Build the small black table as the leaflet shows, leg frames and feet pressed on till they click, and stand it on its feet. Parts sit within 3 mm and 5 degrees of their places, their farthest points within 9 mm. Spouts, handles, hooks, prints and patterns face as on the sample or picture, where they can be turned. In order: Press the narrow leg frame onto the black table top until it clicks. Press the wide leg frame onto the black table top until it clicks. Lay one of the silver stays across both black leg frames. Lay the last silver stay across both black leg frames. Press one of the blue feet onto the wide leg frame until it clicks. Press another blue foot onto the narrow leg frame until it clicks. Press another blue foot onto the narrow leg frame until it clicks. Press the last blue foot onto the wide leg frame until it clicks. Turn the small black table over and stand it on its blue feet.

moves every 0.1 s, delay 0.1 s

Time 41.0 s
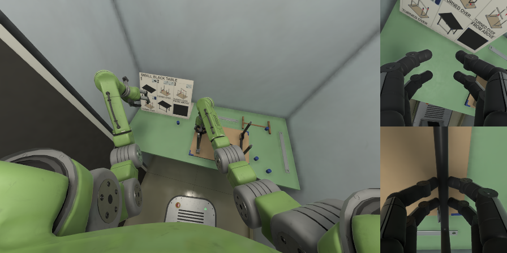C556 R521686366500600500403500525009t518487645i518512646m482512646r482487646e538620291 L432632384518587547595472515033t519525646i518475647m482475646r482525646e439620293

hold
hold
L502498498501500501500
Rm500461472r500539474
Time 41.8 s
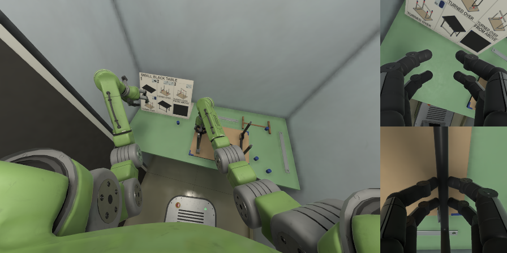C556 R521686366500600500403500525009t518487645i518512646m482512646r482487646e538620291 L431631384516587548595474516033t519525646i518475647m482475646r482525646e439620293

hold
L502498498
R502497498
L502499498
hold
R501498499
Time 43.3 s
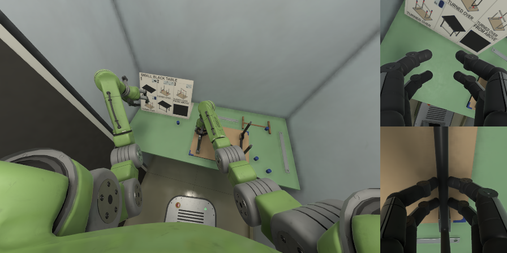C556 R522693366498600499403498525009t518487645i518512646m482512646r482487646e539621291 L431631384516587548595474516033t519525646i518475647m482475646r482525646e439620293

R501515498
R501511498500500500500
R500506498
hold
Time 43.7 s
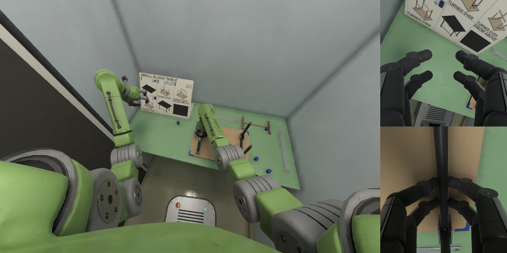C556 R522699366497600499403498525009t518487645i518512646m482512646r482487646e539621292 L431631384516587548595474516033t519525646i518475647m482475646r482525646e439620293

hold
R501500498
hold
Rt500514493i500478489m500478489r500522490
Rt500499500i500499500m500499500r500501500
Ri500501500m500501500r500499500
Rt500499500i500501500m500501500r500499500
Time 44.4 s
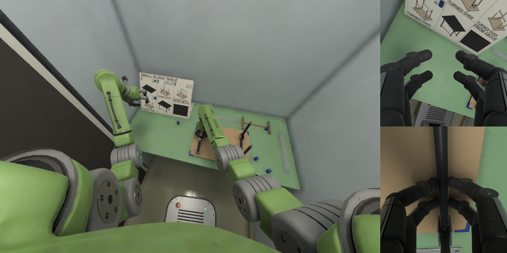C556 R522700366497600499403498525012t518485646i518513646m482513646r482485646e539621293 L431631384516587548595474516033t519525646i518475647m482475646r482525646e439620293

R501500499t500499500i500501500m500501500r500499500
Rt500498500i500502500m500502500r500498500
Rt500497500i500503500m500503500r500497500
R501499498
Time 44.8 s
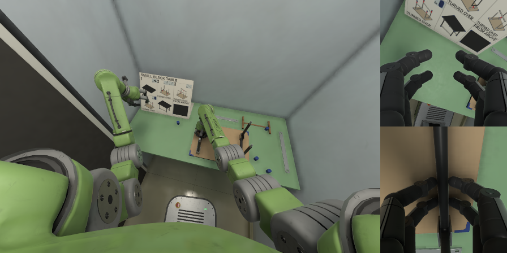C556 R522700366497600499403498525016t518483646i518515646m482516646r482483646e539621293 L431631384516587548595474516033t519525646i518475647m482475646r482525646e439620293

Rt500499500i500503500m500503500r500497500
Ri500503500
R501498499t500502500i500496500m500497500r500504500
R501495499t500503500
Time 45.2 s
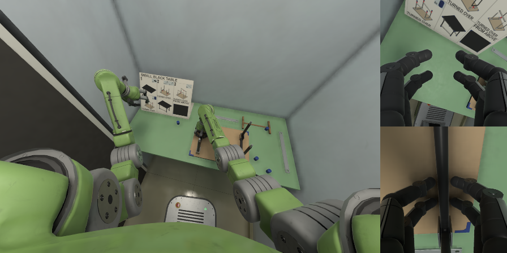C556 R522700366497600499403498525021t518481646i518519646m482518646r482481646e539621292 L431631384516587548595474516033t519525646i518475647m482475646r482525646e439620293

R500493498t500503501
R500491495t500503501i500495500m500496500r500505500
R499491492500500499500t500504500i500495500m500496500r500504500
R498492490501500498500t500505500i500495500r500504500
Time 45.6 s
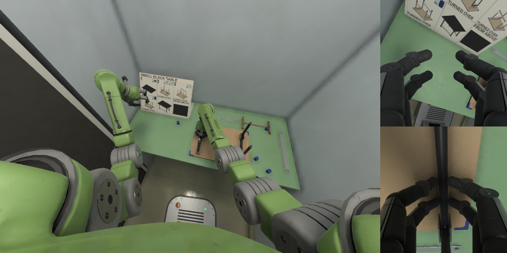C556 R522697365497600499403498525011t518485647i518512647m482514646r482486646e539622291 L431631384516587548595474516033t519525646i518475647m482475646r482525646e439620293

R498496489t500505500i500495500m500496500r500505500
R498501490t500504500i500495500m500496500
R499504493500500499500t500505500i500495500m500496500r500505500
R501508496t500505500m500496500r500505500
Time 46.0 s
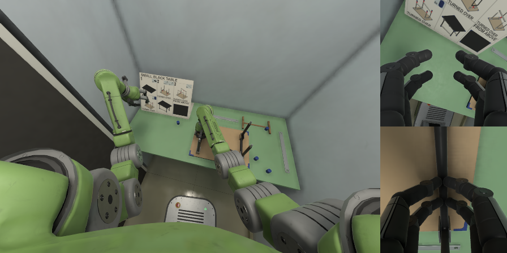C556 R520696362499600500403499525000t518491646i518507647m482509646r482491646e539624287 L431631384516586548595474516033t519525646i518475647m482475646r482525646e439620293

R502511497i500499500m500496500r500501500
R502516495498500500500t500502499i500495498m500498499r500504499
R502520495t500506497i500490496m500493497r500509496
R502522494
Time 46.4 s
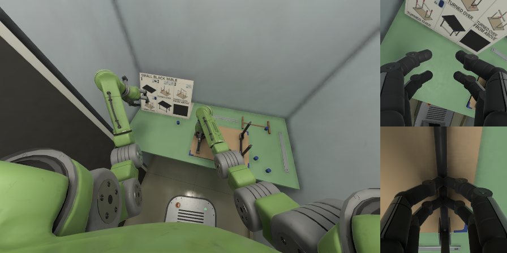C556 R520697363500600500403500525000t518493647i518507646m482507646r482492646e539624289 L431631385516586548595474516033t519525646i518475647m482475646r482525646e439621295

R502524494
Rm500494497
hold
hold
R502520494t500505498i500491497m500495498r500509498
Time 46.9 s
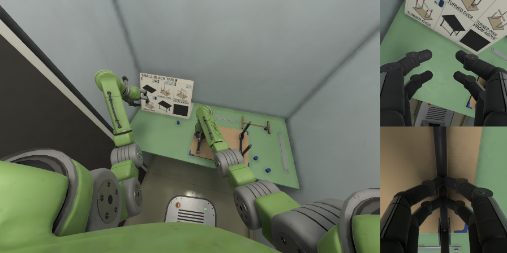C556 R520697364500600500403500525000t518493646i518506646m482506646r482491646e538624291 L431631386516586548595474516033t519525646i518475647m482475646r482525646e439621296

R503515495t500499499i500499499m500501499r500502499
R505505495499500500500t500489500i500510500m500511501r500492501
R509493495500500500500t500484500i500516500m500516501r500486501
R519479494t500486501i500516501m500516502r500485502
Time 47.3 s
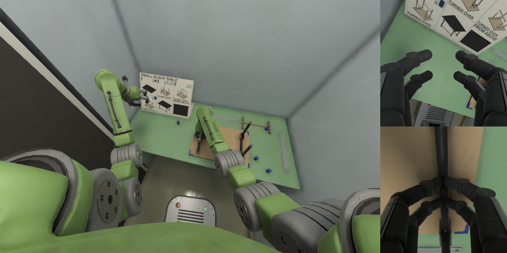C556 R521697361500600499403500525008t518487646i518511646m482512646r482489646e539624288 L431631385516587547595474516033t519525646i518475647m482475646r482525646e439620294

R528468492m500510501r500491501
R535470488t500498500i500504500m500503500
R537474488r500499500
R530482492500500500500
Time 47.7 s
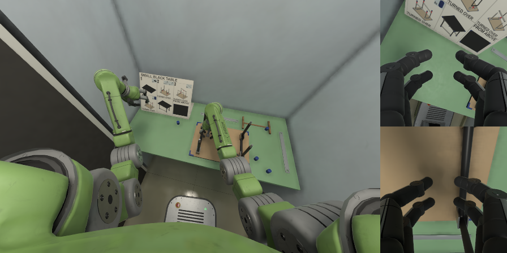C556 R531687358500600500403500525031t518477647i518524646m482524647r482477647e543625281 L431631384516586548595474516033t519525646i518475647m482475646r482525646e439620293

R519490496
R509496499
hold
hold
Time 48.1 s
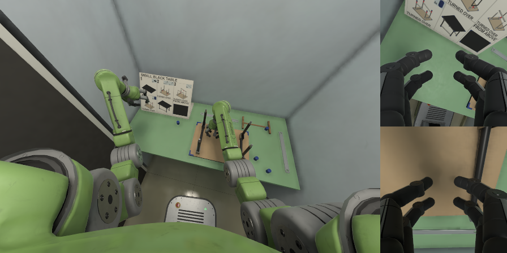C556 R540682356500600500403500525030t518477646i518523646m482523647r482477647e547626279 L431631384516587548595474516033t519525646i518475647m482475646r482525646e439620293

R500499498
hold
hold
L501499499
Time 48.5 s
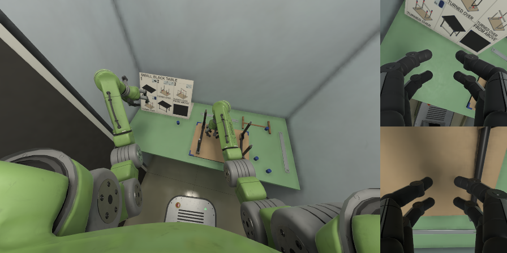C556 R540682356500600500403500525030t518477646i518523646m482523647r482477647e547626279 L431631384516586548595474516033t519525646i518475647m482475646r482525646e439620293

R501501499
hold
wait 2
Rt500498501i500502501m500502501r500497500
Rt500485504i500514504m500515504r500485503
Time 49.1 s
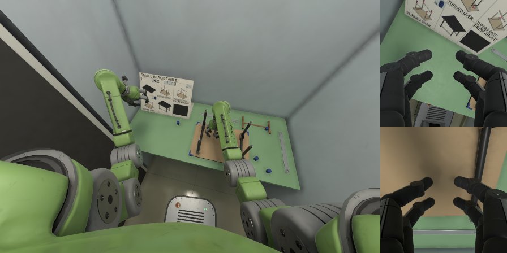C556 R540682356500600500403500525030t518477646i518523646m482523647r482477647e547626279 L431631384516587548595474516033t519525646i518475647m482475646r482525646e439620293

Rt500469505i500533505m500533504r500467504
Rt500461501i500541501m500543500r500459501
Rt500467497i500537496m500536496r500464496
Rt500478495
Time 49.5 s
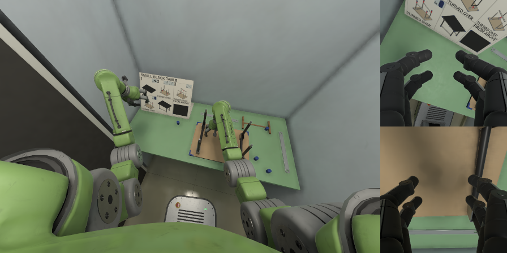C556 R540682356500600500403500525089t518447652i518552652m482553651r482448651e547626279 L431631384516587548595474516033t519525646i518475647m482475646r482525646e439620293

Rt500488496i500510497m500509497
hold
hold
Rt500501500r500499500
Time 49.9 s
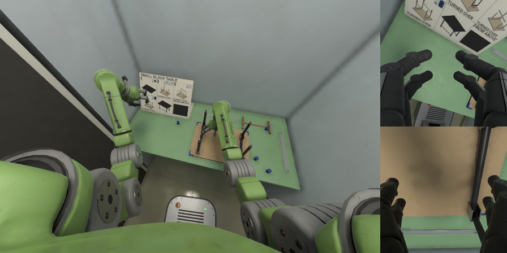C556 R540682356500600500403500525126t518425646i518574647m482573647r482427647e547626279 L431631384516587548595474516033t519525646i518475647m482475646r482525646e439620293

R500500499500498500500t500510501i500495500m500495500r500506500
R500500498500496500500t500514501i500489500m500489500r500512500
R499501496500492500500t500512500i500489500m500489500r500512500
R499502495500487500500t500508499i500490499m500489499r500511499
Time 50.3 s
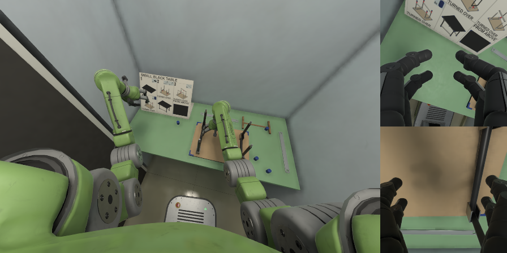C556 R540683356500600500402500522118t518434647i518568647m482568647r482433647e547626279 L431631384516587548595474516033t519525646i518475647m482475646r482525646e439620293

R499503494500483500500t500505500i500490500m500489500r500511500
R499504494500481500500t500504500i500490500m500489500r500512500
R499504493500480500500t500505500i500489500m500488500r500512500
R499504493500480500500t500506500i500489500m500489498r500512496
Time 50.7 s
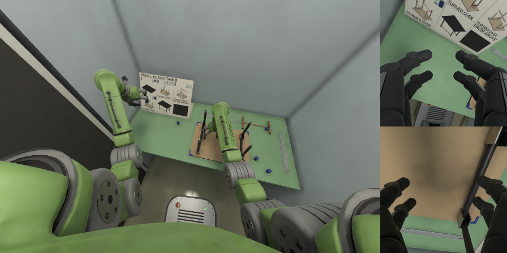C556 R539684354500600500400500499096t518443647i518555647m482554647r482447647e547627278 L431631384516587548595474516033t519525646i518475647m482475646r482525646e439620293

R499504493500480500500t500508499i500489495m500490494r500507497
R498504494500480500500t500509500i500495499m500495496r500505495
R498504494500480500500t500509498i500495495m500497497
R499503494500480500500t500507496i500499498m500499500r500501499
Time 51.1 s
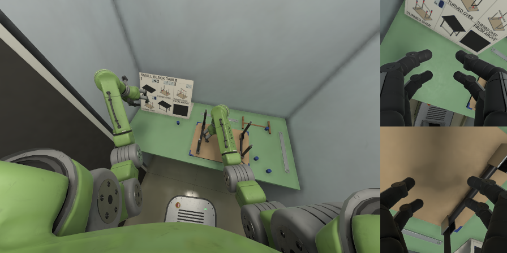C556 R538686352500600500405500470074t518452646i518542644m482541642r482459643e546629275 L431631384516587548595474516033t519525646i518475647m482475646r482525646e439620293

R499504493500480500500t500504500i500487496m500488497r500511497
R499504493500481500500t500501498i500500498m500500499r500500499
R499504493501481500500t500507499i500494499m500494499r500507499
R498503494501480501500t500515496i500487498m500487498r500513498
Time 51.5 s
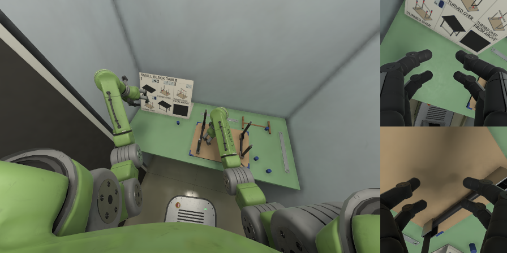C556 R537688350500600500418500443060t518459645i518534641m482534641r482466640e546631273 L431631384516587548595474516033t519525646i518475647m482475646r482525646e439620293

R498504494500480500500t500501500i500501500m500501500r500499501
R499504493500480500500t500495498i500508500m500508500r500492501
R499504493500480500500
R499503494500480500500
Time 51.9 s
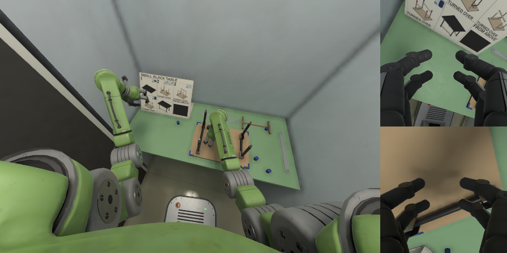C556 R536690347500600500438500421054t518464642i518534641m482533640r482467641e546633271 L431631384516587548595474516033t519525646i518475647m482475646r482525646e439620293

R498503494500481500500
R499504494500482500500t500499500
R499503495500485500500r500499500
R500502496500490500500
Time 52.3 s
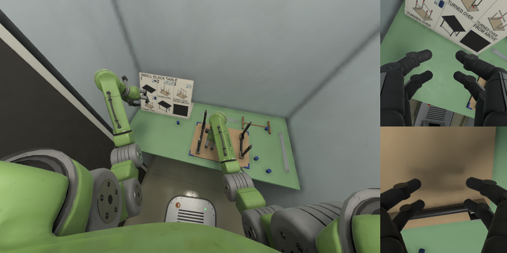C556 R536691345500600500463500407063t518461641i518540641m482539640r482461641e546634269 L431631384516587548595474516033t519525646i518475647m482475646r482525646e439620293

R500501497500495500500
R501500498500498500500
hold
hold
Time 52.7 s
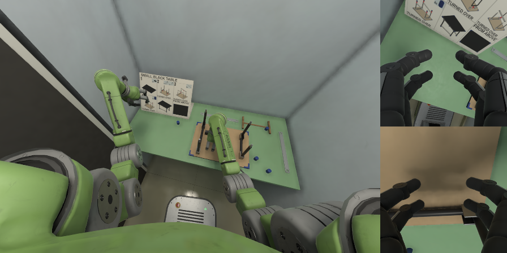C556 R535692344500600500473500404064t518460641i518540641m482539640r482461641e546635268 L431631384516587548595474516033t519525646i518475647m482475646r482525646e439620293

hold
B502499500
B508496500
B518493500
B528491500
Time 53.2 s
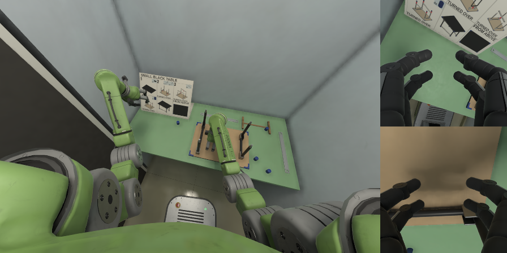C556 R536692345500600500473500404064t518460641i518540641m482539640r482461641e547635269 L431631385516586548595474516033t519525646i518475647m482475646r482525646e440620294

B537488500
B543486500
R501501502 B548484501
B550483501
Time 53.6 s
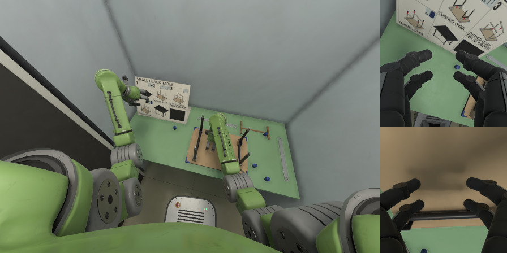C556 R536692345500600500473500404064t518460641i518540641m482539640r482461641e547635269 L431631385516586548595474516033t519525646i518475647m482475646r482525646e440620295

B551483500
B550483500
B547484500
B542486500
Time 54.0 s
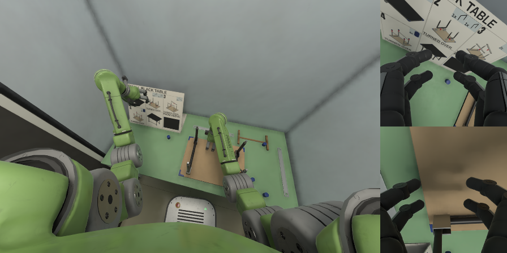C556 R535692344500600500473500404064t518460641i518540641m482539640r482461641e546635268 L431631384516587548595474516033t519525646i518475647m482475646r482525646e439620293

B535489500
B527491500
B518494500
B508497500
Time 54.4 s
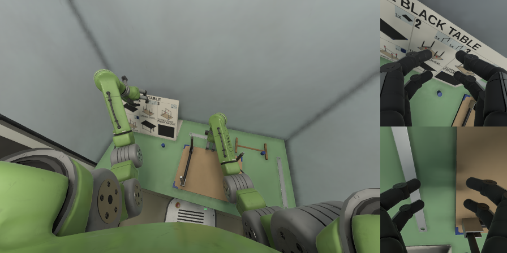C556 R535692343500600499473499404064t518460641i518540641m482539640r482461641e545634266 L431631383515587547595474516033t519525646i518475647m482475646r482525646e438620291

hold
hold
hold
hold
